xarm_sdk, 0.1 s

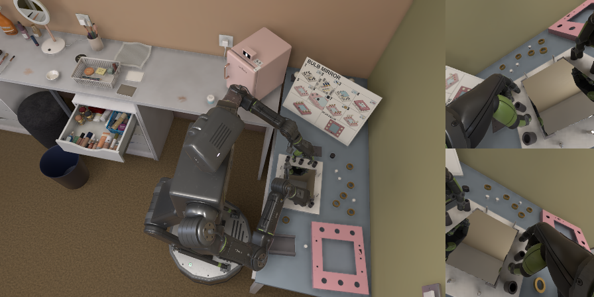R 413 124 66, 0 21 -98, 100 -2 0, 37, tips 15 11 125, 15 83 125, 6 43 74, -10 40 66, -22 39 60. L 418 308 64, 0 -16 -99, -100 2 -1, 37, tips 15 -11 124, 15 -82 125, 6 -44 74, -9 -40 66, -21 -39 60. Base. Camera 170 -456 1441, -9 48 -87, 98 19 0
right.set_servo_cartesian([413.3, 124.3, 66.5, 180.0, -11.9, 88.7])
right.set_gripper_position(328)
right.move_thumb(15.3, 10.9, 124.6)
right.move_index(15.1, 82.7, 125.4)
right.move_middle(6.3, 43.3, 74.4)
right.move_ring(-9.7, 40.3, 66.2)
right.move_little(-21.6, 39.3, 59.9)
left.set_servo_cartesian([417.9, 308.0, 63.6, -179.6, -9.2, -91.5])
left.set_gripper_position(323)
left.move_thumb(15.4, -11.5, 124.2)
left.move_index(14.8, -82.2, 125.1)
left.move_middle(6.2, -43.8, 74.1)
left.move_ring(-9.5, -40.5, 66.1)
left.move_little(-21.1, -38.6, 59.5)
base.move(0.0, 0.0, 0.0)

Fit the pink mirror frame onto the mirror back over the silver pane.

right.set_servo_cartesian([413.5, 124.0, 73.7, 180.0, -11.8, 88.7])
right.move_thumb(15.7, 11.0, 124.6)
right.move_index(15.0, 82.7, 125.5)
right.move_middle(6.5, 43.3, 74.8)
right.move_ring(-9.8, 40.3, 66.5)
right.move_little(-21.5, 39.3, 60.0)
left.set_servo_cartesian([417.6, 308.4, 71.0, -179.7, -9.2, -91.5])
left.move_thumb(14.8, -11.6, 124.1)
left.move_index(14.7, -82.4, 124.9)
left.move_middle(6.1, -44.0, 74.1)
left.move_ring(-9.5, -40.6, 66.2)
left.move_little(-20.9, -38.5, 59.5)
